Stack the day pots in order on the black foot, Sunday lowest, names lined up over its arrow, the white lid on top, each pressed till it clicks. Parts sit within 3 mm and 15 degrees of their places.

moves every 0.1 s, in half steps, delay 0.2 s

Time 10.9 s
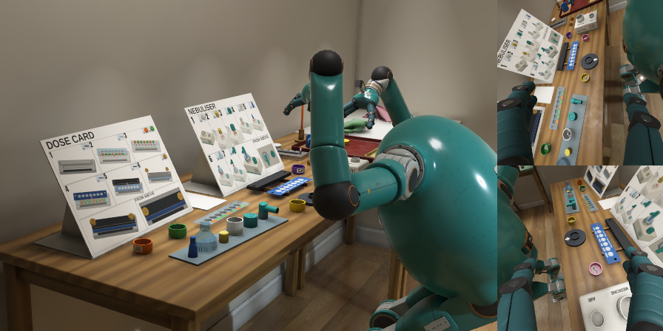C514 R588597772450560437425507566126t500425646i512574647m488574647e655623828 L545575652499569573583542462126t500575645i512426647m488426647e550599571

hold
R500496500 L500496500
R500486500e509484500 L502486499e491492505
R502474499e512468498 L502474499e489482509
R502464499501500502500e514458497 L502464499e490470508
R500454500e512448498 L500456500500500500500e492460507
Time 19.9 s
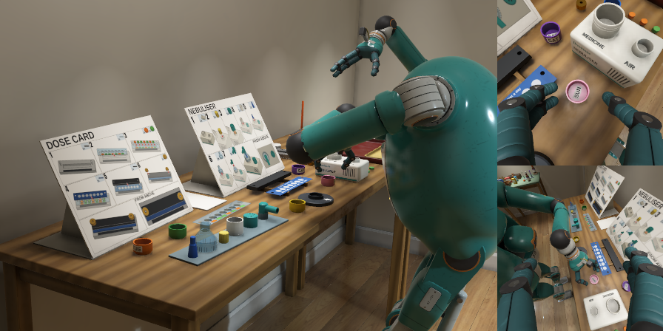C514 R588554772450559437425507566126t500425646i512574647m488574647e668572824 L573633764493582556599500512066t500542646i512459647m488459647e540594668

L498540508t500491498i500507499m500507499
L500534504t500501500i500500499m500500499
L501522502i500499500m500499500
hold
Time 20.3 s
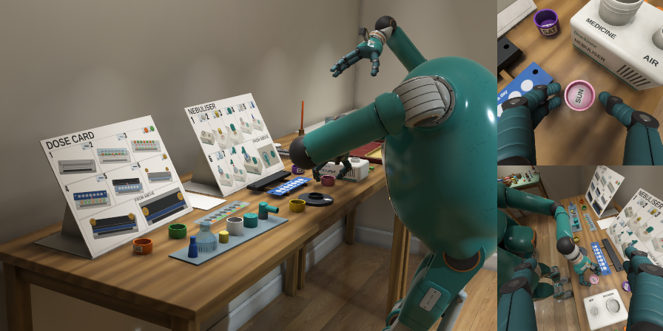C514 R588554772450559437425507566126t500425646i512574647m488574647e668572824 L572642767493582556599500512053t500535645i512465646m488465646e542597668

hold
Lt500496500i500504500m500504500
Lt500495500i500505500m500505500
hold
Lt500495500i500505500m500505500
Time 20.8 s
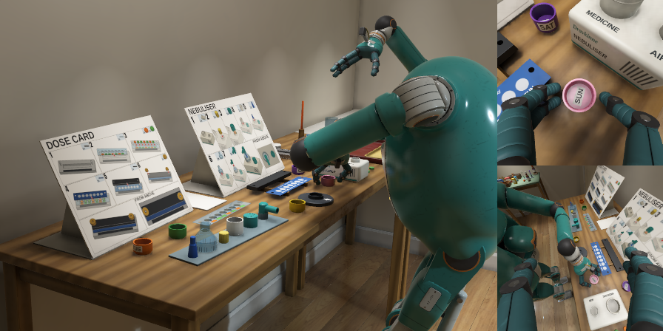C514 R588554772450559437425507566126t500425646i512574647m488574647e668572824 L572644767493582556599500512055t500536645i512465646m488465646e543599668

Lt500495500i500505500m500505500
Lt500495500i500505500m500505500
Lt500495500i500505500m500505500
Lt500501500i500499500m500505500
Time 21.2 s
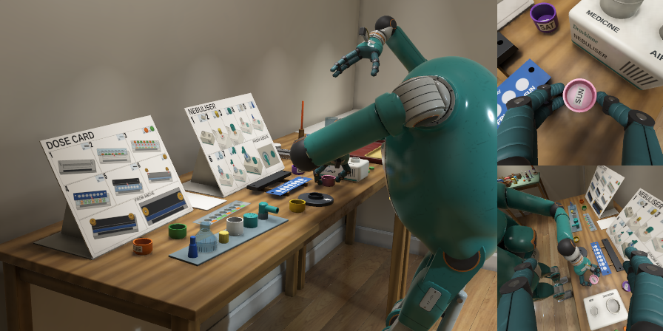C514 R588554772450559437425507566126t500425646i512574647m488574647e668572824 L572644767493582556599500512043t500531645i512470647m488470647e543599668

Lt500489497i500508498m500508498
Lt500478492i500517495m500515495
Lt500468487i500524492m500522492
Lt500470488
Lm500523493
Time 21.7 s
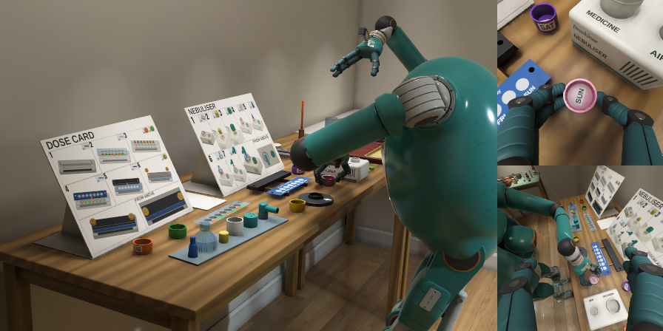C514 R588554772450559437425507566126t500425646i512574647m488574647e668572824 L572644767493582556599500512039t500529645i512472646m488473646e543599668

Li500523493
hold
L500496500
L500474500
L500450500
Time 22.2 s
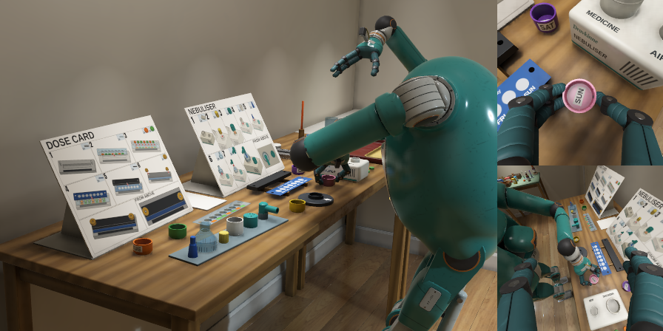C514 R588554772450559437425507566126t500425646i512574647m488574647e668572824 L572644767493582556599500512038t500528645i512472646m488473646e543599668

L497434495
L495428482500502500500e482470496
L489428463498508501500
L482436441497512499500
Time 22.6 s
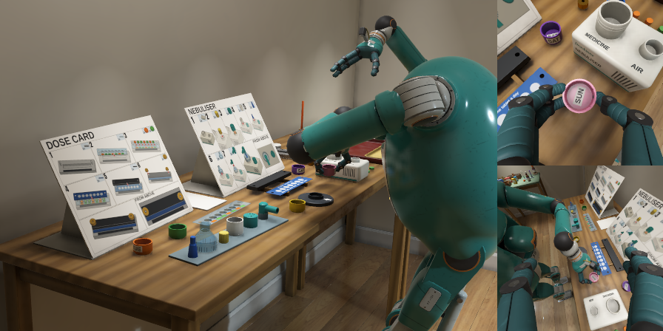C514 R588554772450559437425507566126t500425646i512574647m488574647e668572824 L571632766493582557599500512038t500528645i512472646m488473646e541594669

L475452423497514499500
L471468411496516502500
L470488405496518502500
L469506403496518500500
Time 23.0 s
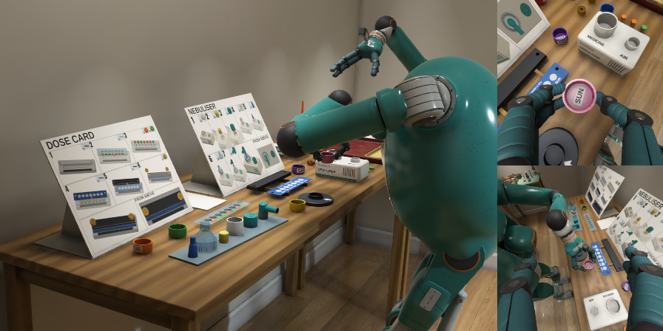C514 R588554772450559437425507566126t500425646i512574647m488574647e668572824 L567620752498583556600501503038t500528645i512472646m488473646e534587659

L470524405496516500500
L473534410496514502500
L475542416496514502500
L476546422498512501500
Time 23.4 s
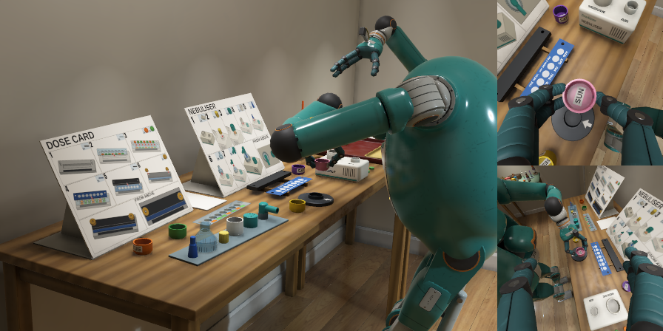C514 R588554772450559437425507566126t500425646i512574647m488574647e668572824 L561622731503584554600502490038t500528645i512472646m488473646e529585636

L479542434497510499500
L483536448497508499500
L491520471498504501500
L497508490
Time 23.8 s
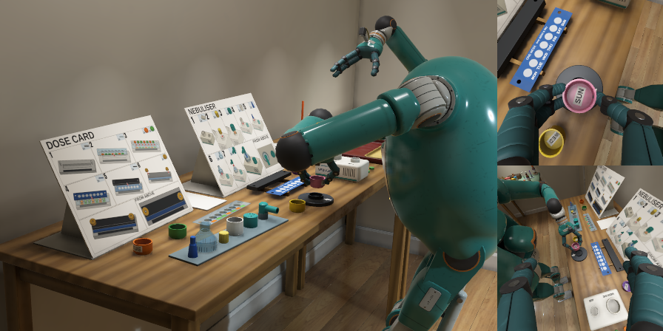C514 R588554772450559437425507566126t500425646i512574647m488574647e668572824 L557631715507585552598502482038t500528645i512472646m488473646e531585615

hold
hold
L504500516500502500500
L506502533
L506508537498502501500
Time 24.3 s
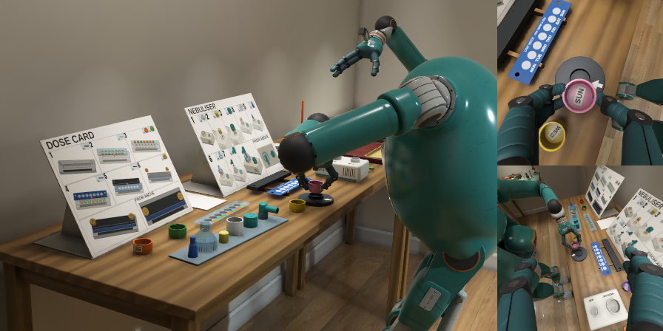C514 R588554772450559437425507566126t500425646i512574647m488574647e668572824 L556633713508585551598503481038t500528645i512472646m488473646e533585611

L504512532498502501500
L503514523500502500500
L503516514
L501516506
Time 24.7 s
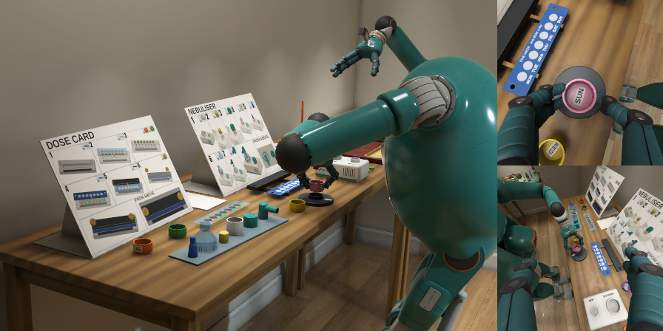C514 R588554772450559437425507566126t500425646i512574647m488574647e668572824 L557634720508586551598503479038t500528645i512472646m488473646e531587619

L501516502
L500516500
L500516500
L500518500
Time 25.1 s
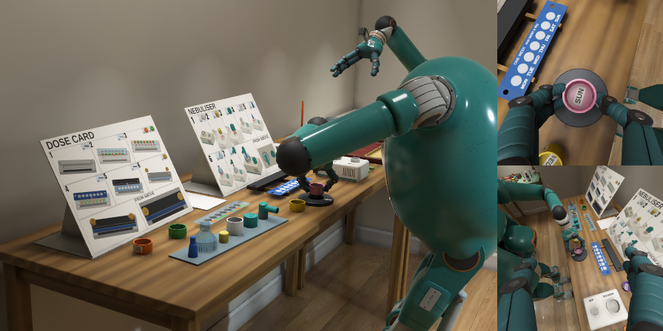C514 R588554772450559437425507566126t500425646i512574647m488574647e668572824 L557638722509586551598503479038t500528645i512472646m488473646e532589621

L500520500
L500526500
L499532498
hold
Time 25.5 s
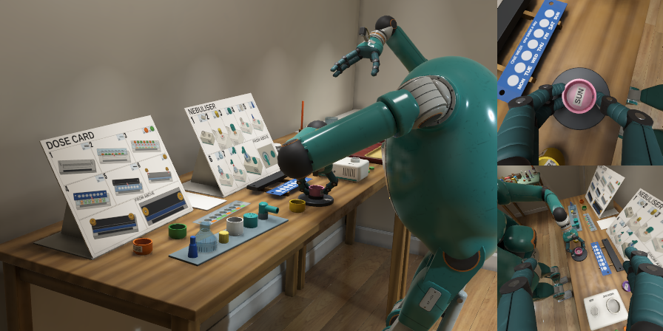C514 R588554772450559437425507566126t500425646i512574647m488574647e668572824 L557640722509585552598503478038t500527644i512472646m488473646e533591620

hold
L502514499
L501500497
L500494500
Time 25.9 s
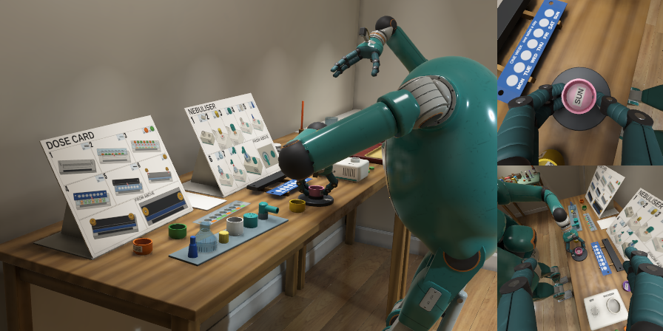C514 R588554772450559437425507566126t500425646i512574647m488574647e668572824 L557640722508585552598504478038t500527644i512472646m488473646e533591620

L500492500
L500492500
hold
hold
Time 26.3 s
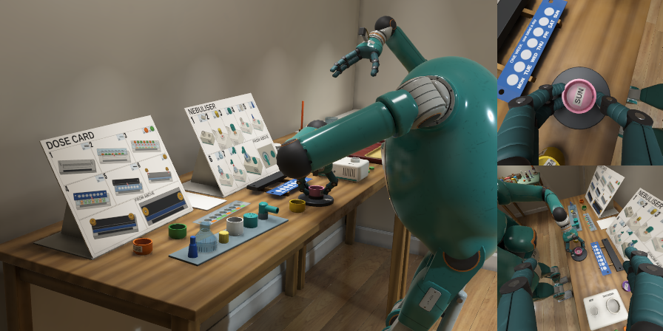C514 R588554772450559437425507566126t500425646i512574647m488574647e668572824 L557640722509586550598503479038t500527644i512472646m488473646e532591621

hold
hold
hold
R493526508505504497500t500504500i500496500m500496500 L502500499t500478492i500518495m500518495
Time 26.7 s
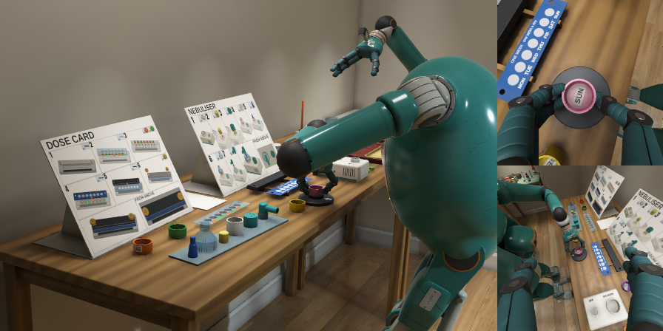C514 R588554772450559437425507566126t500425646i512574647m488574647e668572824 L557639722509586551598503479038t500527644i512472646m488473646e532590621

R482552517508508494500t500512500i500488500m500488500 L502502499t500492498i500506499m500506499
R474574523510512490500 L500502500t500501500i500499500m500499500
R470586529512514489500t500510499i500489499m500489499 Lt500502500i500498500m500498500
R469592530513514491500t500507499i500490499m500490499 Lt500503500i500497500m500497500
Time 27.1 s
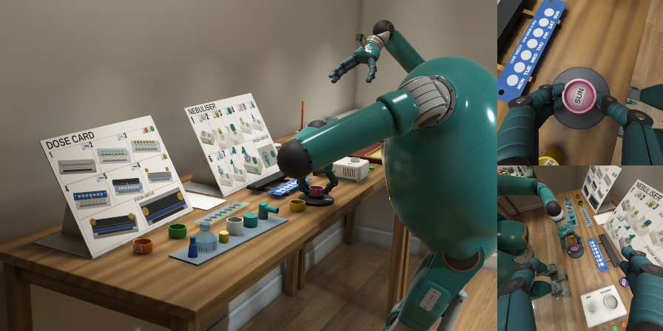C514 R585561774449563441428507569116t500433646i512566647m488566647e669573824 L557640722509586551598503479039t500528645i512471647m488472647e532591621

R469592530513514491500t500506500i500489500m500489500 L500498496t500503500i500496500m500496500
R469592530514514488500t500506500i500488500m500488500 L496482484t500512500i500489500m500489500
R469592530514516488500t500506500i500487500m500487500 L494462472
R468592529514516488500t500507500i500490500m500490500 L489448463500498500500t500508501i500493500
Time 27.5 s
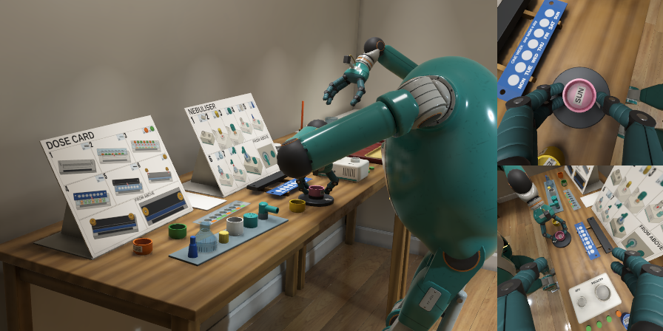C514 R578581781449572453436505577094t500442645i512553646m488553646e672575823 L557639721509586551598503479047t500532645i512468647m488469647e532590621

R469592530514514488500t500508500i500495500m500495500e483506502 L485442456500494500500
R467590531512514489500t500509500i500497500m500497500 L473440449502486499500
R465588532511514487500t500509500 L461440444504478498500
R463586533511514487500t500508500i500490499m500490499 L455440440504472498500
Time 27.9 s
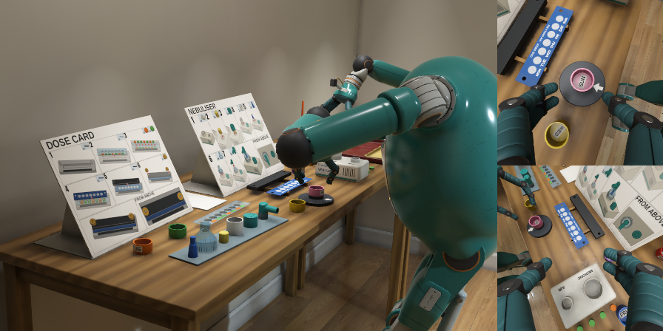C514 R571602788452581466445503583075t500450646i512543647m488543647e670575823 L554627713507585552598503482065t500542646i512460647m488460647e531583613

R459578538511514487500t500499500i500499500m500499500 L451438438504468498500
R455570542510514490500t500507500i500496500m500496500 L447440435504466498500
R451562544509512491500t500501500i500504501m500504501 L446442436504464500500
R455548542507510492500t500501500i500503500m500503500 L445448434504464500500
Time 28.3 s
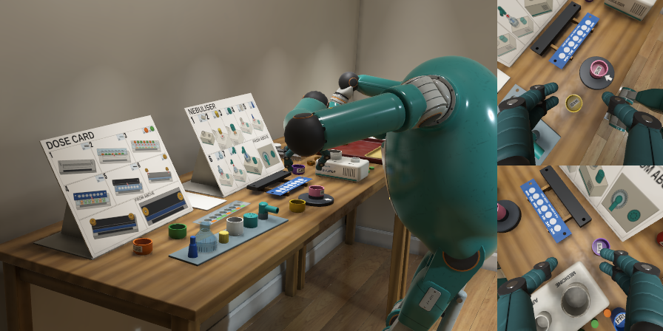C514 R562620796457587477454501589064t500456646i512538646m488538646e661580823 L544614699496584554600502504065t500542646i512460647m488460647e535571597

R462532536505508493500 L444452433504466500500
R479516520 L442456429504466500500
R492506506 L439460428504466500500
L438466426503466501500
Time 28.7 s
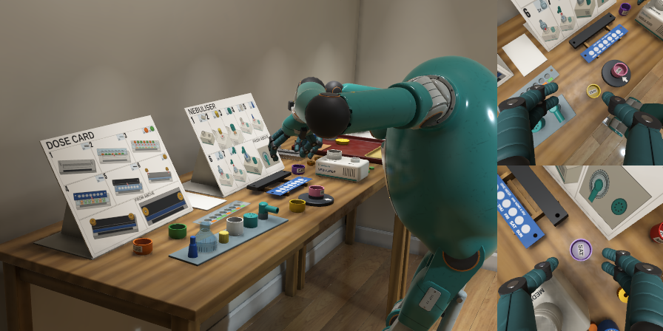C514 R553629804461591483460500592065t500458646i512541646m488541646e651585822 L532602685482582554595502530065t500542646i512460647m488460647e545557581

L438474426503466501500
L438484426503466501500
L436492427504468503500
L439502428504470503500
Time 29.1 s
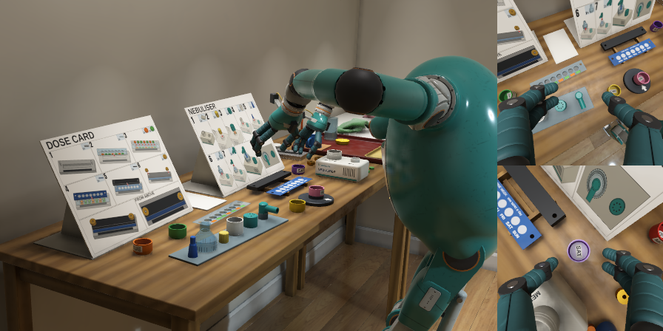C514 R553630804461591483460500592066t500458646i512541646m488541646e650586822 L518596669468581549584501554065t500542646i512460647m488460647e558543571

L443512431503472501500
L451518442503478501500
L460518455501484502500
L477512474
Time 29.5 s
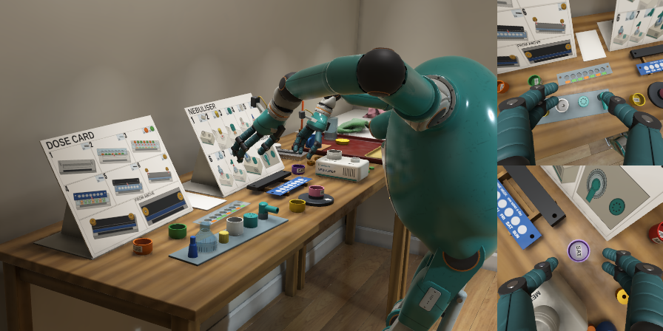C514 R553629804461591483460500592066t500458646i512541646m488541646e650586822 L505597654457579543571500571065t500542646i512460647m488460647e568533567

L493504490
L501502497500498500500
hold
L501500502
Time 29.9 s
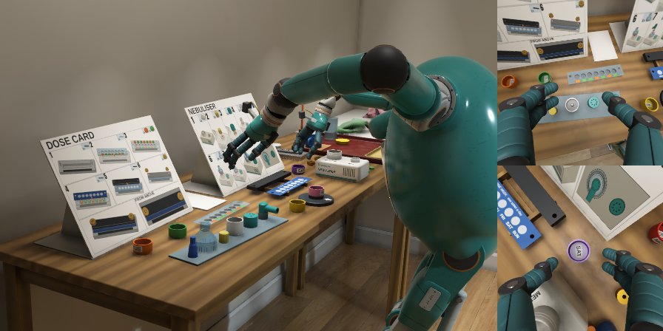C514 R553629804461591483460500592066t500458646i512541646m488541646e650586822 L501599649454579541567500574065t500542646i512460647m488460647e569531567

hold
R499502498
R493516495
R485530490t500504500i500496500m500496500
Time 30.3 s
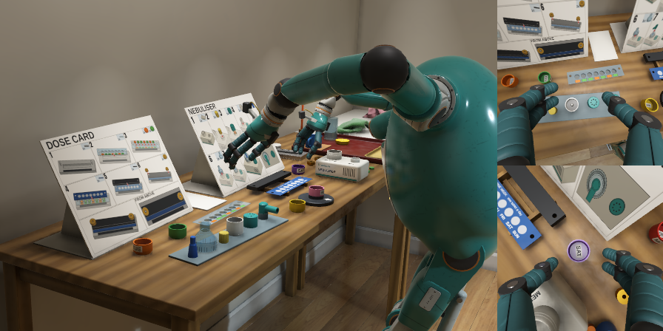C514 R553629804461591483460500592066t500458646i512541646m488541646e650586822 L501599649454579541567500575065t500542646i512460647m488460647e569531567

R484540488t500507499i500494500m500494500
R488544490t500503500i500497500m500497500
R491542496t500509499i500493500m500493500
R495536498t500499500i500500501m500500501
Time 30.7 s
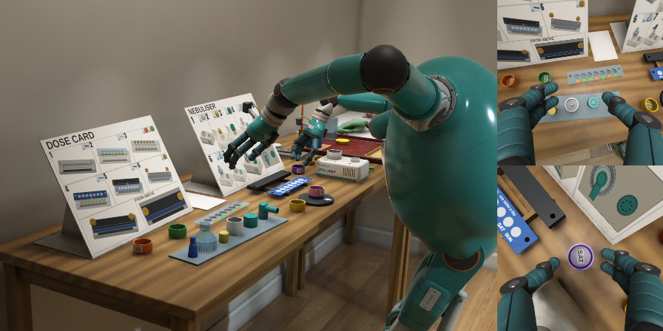C514 R550636802461591483460500592058t500462645i512537646m488537646e647589821 L501599649454579541567500575065t500542646i512460647m488460647e569531567

R497522499i500501500m500501500
hold
hold
Rt500504500i500495500m500495500
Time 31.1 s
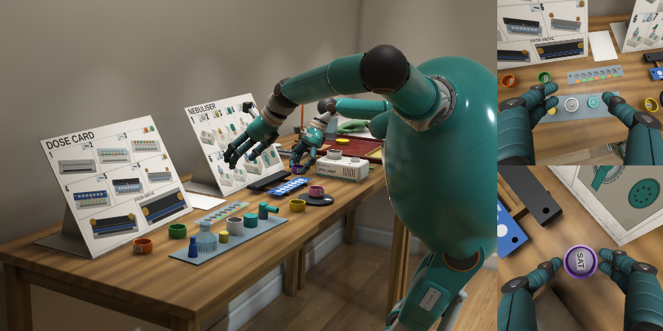C514 R549643802461591483460500592056t500463645i512536647m488536647e646593819 L501599649454579541567500575065t500542646i512460647m488460647e569531567

Ri500495500m500495500
Rt500505500i500495500m500495500
Rt500505500i500495500m500495500
Rt500504500i500495500m500495500
Rt500504500i500495500m500495500
